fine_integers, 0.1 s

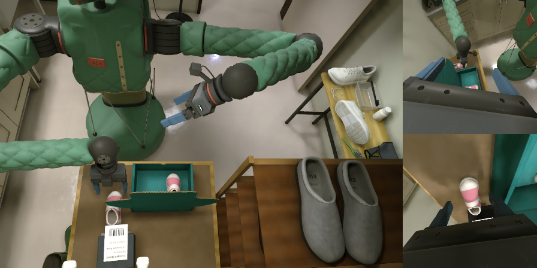R 648 3 98, 39 -1 -92, 5 100 1, 84. L 532 216 460, 0 -76 -65, -82 38 -43, 110. Base. Camera 910 151 1133, -40 18 -90, 13 98 14
64846,269,9832,660,27369,-42,8380,53152,21646,45953,11757,-22617,10325,11000,0,0,0

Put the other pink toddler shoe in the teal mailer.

67542,230,6774,579,27248,-30,8380,53106,21660,45971,11752,-22618,10332,11000,-1,1,0
